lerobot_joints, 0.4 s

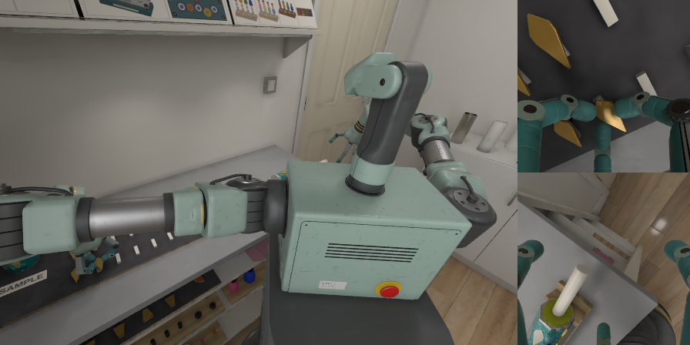R joints 101 23 -117 48 -78 70 -42, 723 -207 136, 29 24 -93, -71 -59 -38, 139, tips 0 -77 147, 67 39 146, -67 38 146. L joints 66 122 -98 102 -102 69 -96, 101 664 26, 1 0 -100, 58 -82 0, 19, tips 0 20 133, 14 -10 133, -13 -9 132. Torso joints 334. Base. Camera -335 196 659, 84 0 -54, 3 -100 5
{"right_j1.pos": 101.2, "right_j2.pos": 23.1, "right_j3.pos": -117.4, "right_j4.pos": 47.7, "right_j5.pos": -77.7, "right_j6.pos": 70.1, "right_j7.pos": -41.6, "right_grip.pos": 98, "right_thumb_x.pos": 0.0, "right_thumb_y.pos": -77.2, "right_thumb_z.pos": 146.5, "right_index_x.pos": 67.0, "right_index_y.pos": 38.9, "right_index_z.pos": 146.3, "right_middle_x.pos": -66.9, "right_middle_y.pos": 38.4, "right_middle_z.pos": 146.4, "left_j1.pos": 65.8, "left_j2.pos": 121.9, "left_j3.pos": -98.3, "left_j4.pos": 102.3, "left_j5.pos": -101.5, "left_j6.pos": 68.9, "left_j7.pos": -96.3, "left_grip.pos": 14, "left_thumb_x.pos": 0.0, "left_thumb_y.pos": 20.1, "left_thumb_z.pos": 133.0, "left_index_x.pos": 13.5, "left_index_y.pos": -9.6, "left_index_z.pos": 132.6, "left_middle_x.pos": -13.3, "left_middle_y.pos": -9.4, "left_middle_z.pos": 132.1, "t1.pos": 333.5, "forward.pos": 0.0, "left.pos": 0.0, "turn_left.pos": 0.0}

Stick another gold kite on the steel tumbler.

{"right_j1.pos": 101.1, "right_j2.pos": 23.0, "right_j3.pos": -117.4, "right_j4.pos": 47.6, "right_j5.pos": -77.7, "right_j6.pos": 70.1, "right_j7.pos": -41.7, "right_grip.pos": 98, "right_thumb_x.pos": 0.0, "right_thumb_y.pos": -77.1, "right_thumb_z.pos": 146.6, "right_index_x.pos": 67.2, "right_index_y.pos": 39.1, "right_index_z.pos": 146.2, "right_middle_x.pos": -67.2, "right_middle_y.pos": 38.4, "right_middle_z.pos": 146.3, "left_j1.pos": 60.2, "left_j2.pos": 122.0, "left_j3.pos": -82.3, "left_j4.pos": 116.9, "left_j5.pos": -106.2, "left_j6.pos": 78.9, "left_j7.pos": -93.5, "left_grip.pos": 3, "left_thumb_x.pos": 0.0, "left_thumb_y.pos": 14.2, "left_thumb_z.pos": 129.6, "left_index_x.pos": 8.9, "left_index_y.pos": -4.5, "left_index_z.pos": 128.8, "left_middle_x.pos": -10.3, "left_middle_y.pos": -4.6, "left_middle_z.pos": 129.2, "t1.pos": 333.9, "forward.pos": 0.2, "left.pos": 0.1, "turn_left.pos": 0.0}
